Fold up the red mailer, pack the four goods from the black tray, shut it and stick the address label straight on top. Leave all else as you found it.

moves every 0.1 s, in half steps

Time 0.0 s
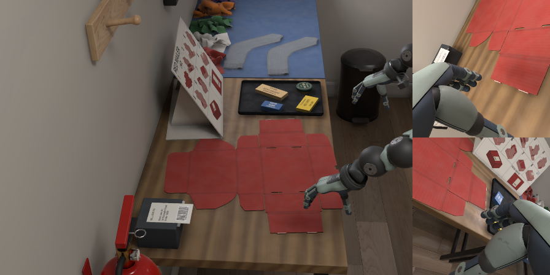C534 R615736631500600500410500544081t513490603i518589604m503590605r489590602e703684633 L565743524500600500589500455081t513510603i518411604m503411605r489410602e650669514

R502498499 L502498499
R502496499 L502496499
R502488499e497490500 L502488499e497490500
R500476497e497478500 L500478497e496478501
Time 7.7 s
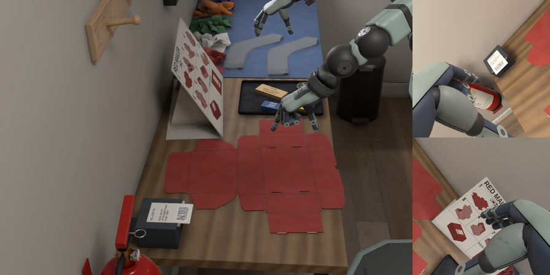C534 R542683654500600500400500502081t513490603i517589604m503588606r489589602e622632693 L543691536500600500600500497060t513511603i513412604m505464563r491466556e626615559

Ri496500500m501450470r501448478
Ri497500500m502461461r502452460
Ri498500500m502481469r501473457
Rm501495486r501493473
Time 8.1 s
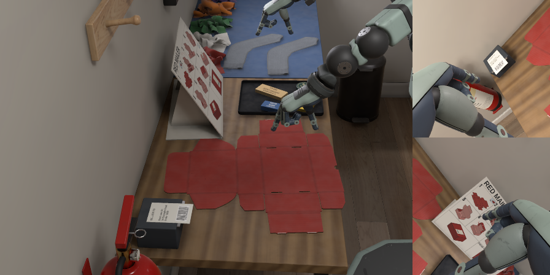C534 R543683654500600500400500502061t513490603i513589604m505538570r491534567e622632693 L543691536500600500600500497060t513511603i513412604m505464562r491466556e626615559

Rm500498494
Rm500500496r500500496
R508504497500494500500t500503501i500497501r500500498 L507504502500506500500t500497501i500503501
R516518495498478501500t500506501i500494501 L515514513501522502500t500494501i500507500
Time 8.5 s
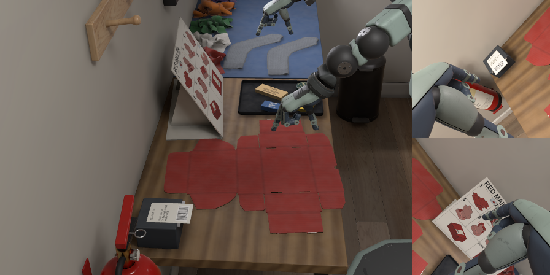C534 R543683654500600500400500501060t513490603i513588604m505537563r491534556e622632693 L543691536500600500600500495059t513510603i513413605m505464562r491466556e626615559

R525530493497466502500t500509500i500491499 L523522520504534502500t500491500i500510496
R528534494497464502500t500510495i500490494 L524526522504536502500t500490495i500510491
R527536492497462502500t500511489i500490489 L526530520502536503500t500489490i500509488
R525540490497462502500t500511487i500490488 L526534520502538503500t500489487i500509490
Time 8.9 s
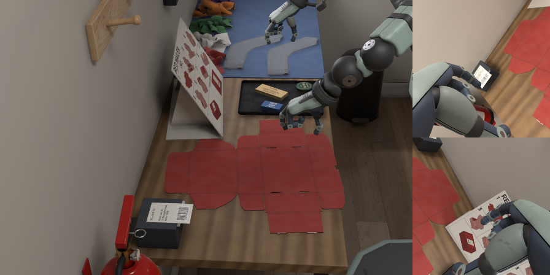C534 R548691653499600497403498474041t513503600i513575600m505537563r492534556e625639703 L548697541499600502595502470040t513498600i513427597m505464562r491466556e626614553

R525542490497464502500t500510490i500491492 L525536519504538502500t500490490i500510494
R527542492497464502500t500510495i500490496 L525540519504536502500t500490495i501510498
R528546491497462502500t501510498i501490499 L525542519504536502500t500490498i501510500
R530550492497462502500t501511500i501492500 L526544520504538502500t501489499i501505500
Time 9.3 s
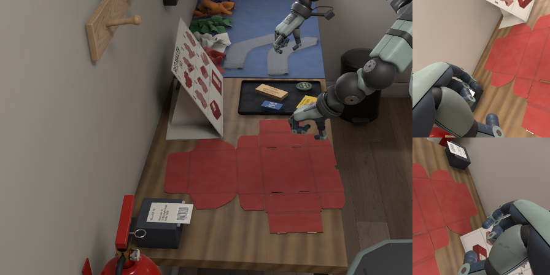C534 R553700651498600495414496449022t513515591i514563592m505537563r492534556e628648710 L553705546498600505583505445021t513485591i514439592m505464562r491466556e621615546

R528552494497464502500t501508500 L527546519504538502500i501505500
R528554494497464502500t500503500i500499500 L526550518504536502500t500499499i501504498m500500499r500500499
R528558494497462502500t500501498i501492497m500500498r500500499 L526554518504536502500t500507500i500501500m500499500r501500500
R528562494495464504500t499495500i500497500m500500499r500499500 L526556518504536502500t500504500i500501500
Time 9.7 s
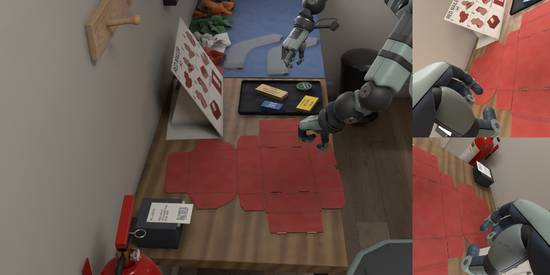C534 R559712650498600492432493427013t514522590i514557591m505537562r492534555e630657715 L558716550498600509565508424014t514481590i515444591m505464562r491466555e613620539

R529564495494466502500t500498500m500500501r500499500 L526558518505536504500t501499501m500500501
R529566495496466501500t501502500m500500501r500500501 L525560516505534504500t500496500
R529566495497468502500t501509498i501493497m500500499r500501499 L525562513504532502500t500495500r499500500
R528568496497470502500t500501500i500501500m499500500r500501500e488534504 L524562512504530502500t500494498i501506498m500500499r499500499
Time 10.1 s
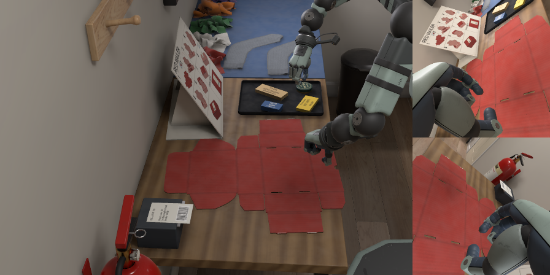C534 R565727649498599488452489413010t514523590i515554591m505537562r492534555e629664718 L563729554499599512543512411013t514480591i515444591m505463563r492466556e602628534

R526568498497472502500t500501500i500501500m500500501e488528504 L524562512504528502500t501488495i502513494m500500497r500500497
R526568498495474504500t500498501i499504502m500500501e483526498 L524564512504526502500t500499500i499499500m500500499r501500500
R526570498495476504500 L525566509504524502500i499495502m500500501r500500501
R523572497497478502500i500501500 L523566507505522504500e455562494
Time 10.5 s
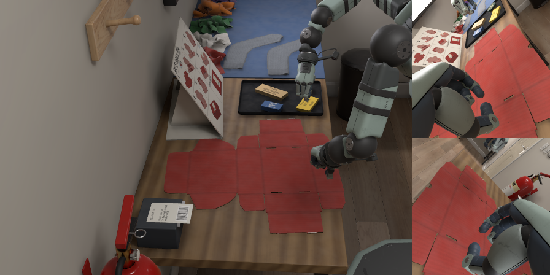C534 R570742649499599485471485406010t514523590i514555592m505536563r492534555e627670718 L568743557500599515525515404006t514474589i515447590m505464561r492466555e592639531

R523576500497482502500 L521570504505518504500
R520584503494488502500 L519582498504512502500
R518592507494494502500 L516592495506506501500
R515596506496498501500 L514596492506502501500
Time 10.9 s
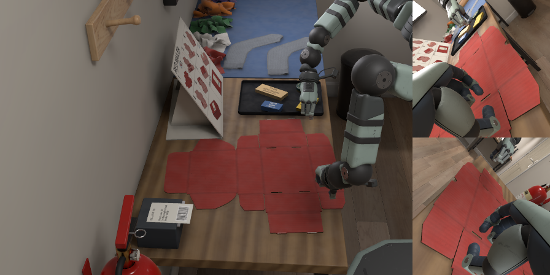C534 R574761649499598481481481404011t514523590i515556591m505536563r492534555e622676717 L572761557500598519515519403010t514477590i514445591m505463563r491466555e584656527

R511588504497500500500 L510588493504500499500
R507570502 L506570495
R504544502 L504544499
R503518500 L503518500
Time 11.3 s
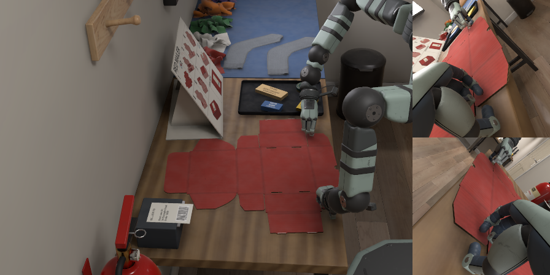C534 R575775650499598479481480404010t514524589i515556591m505536563r492534555e616682714 L573776556501598521515521403009t514476589i514445591m505463563r491466555e580671524

hold
Rt501498502 Lt502502502
Rt501498503
R504508495t501497503 L501506504t502502503
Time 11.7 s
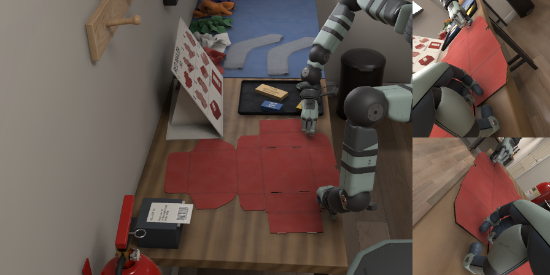C534 R575775650499598480481480404009t514524589i515556591m505536563r492534555e615682714 L573776556500598520515520403009t514476589i514445591m505463563r491466555e580671524

R503502485 L505500514t502503503
R503498475t501497503 L507496522
R503498475t502498503 L506498524
R503500480497500500500 L503500518503500500500
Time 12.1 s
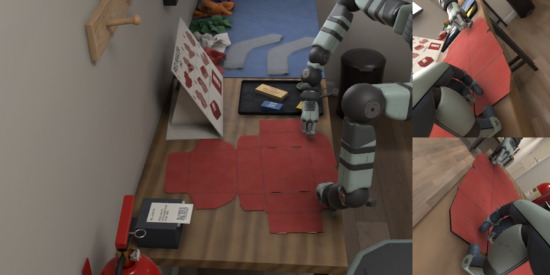C534 R575775646499598480481480404011t514522590i515556591m505536563r492534555e614682713 L573775560501598520515520403011t515478591i514444591m505463563r491466555e580670526

R505500486493500500500 L503500510507500500500t501501502
R504500489486500501500 L503500508514500499500
R504498492477500500500 L503498508522500499500t501498500
R505496494473500498500t502503500 L504494505527500499500
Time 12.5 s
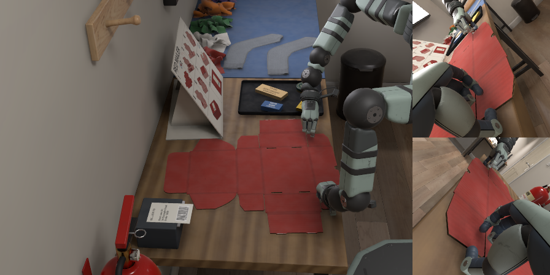C534 R575773646499596472481472406014t514519592i515556591m505536563r492534555e616684714 L573774561501596528515528405014t514481592i514444591m505463563r491466555e580673522

R504490492472500499500t502504499 L504490505529500498500t502496499
R504484489476500501500 L503482508524500499500t502495498
R503476488483500501500t503507497 L504474512518500501500t502494498
R505466484488500501500 L503466518513500500500t501492497e508490484
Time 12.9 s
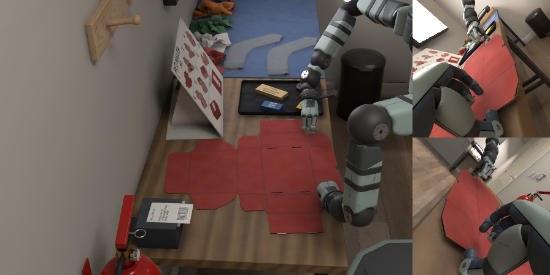C534 R575771645499591458480458411017t514517594i515556591m505536563r492534555e618687715 L573771561501591542515542410016t514483593i514444591m505463563r491466555e582677516

R504460476t502510496 L503462523t501491496e509476485
R504458466t502511495 L503460533t502489495
R503458455t502512495 L503458543t502488496
R501466446t503512496e488498491 L503464553t502489497
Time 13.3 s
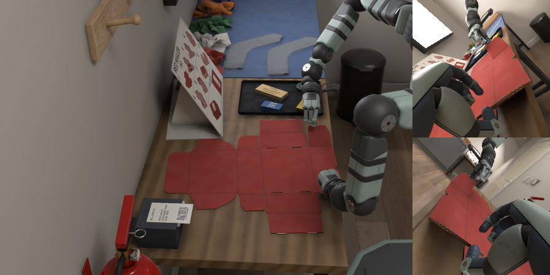C534 R575762641498589455481456412011t514522587i515556591m505536563r492534555e620683716 L574762565501589545515544412010t514477587i514444591m505463563r491466555e584669515

R499476440t502508499e480502490 L501474560
R500484437499500498500t501503502e471502485 L502484564t501498502
R500494434t500498503e463504478 L503494566t500502503
R502504433t500496503e456510473 L504504565t499504504
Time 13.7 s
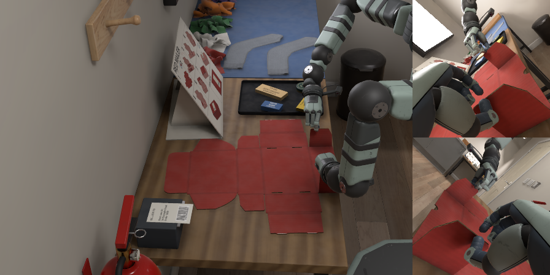C534 R574758628499589455481455413003t516530587i515556591m505536563r492534555e615684713 L574759578501589545515544412003t516470587i514444591m505463563r491466555e582666523

R504514439t500495503e458516472 L505516559t499505503
R501526446t499495503 L506528551503500500500t499505503
R500536454496500501500t499495503 L503536543506500501500t499505502
R500544464491500502500t499496503 L503544533508500501500
